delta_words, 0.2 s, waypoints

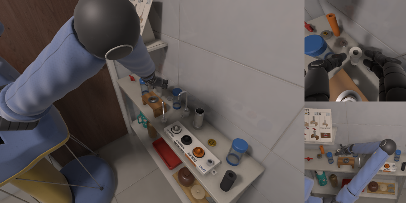R -16 604 877, 18 72 68, 97 0 -25, 49, tips 0 -36 177, 15 35 178, -15 35 178. Base. Camera 716, -6 65 76, 100 9 0

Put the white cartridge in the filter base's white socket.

R right 4 down 15 away 12 tipaway 0 open 1t500500500i500501501m500501501 B500500500
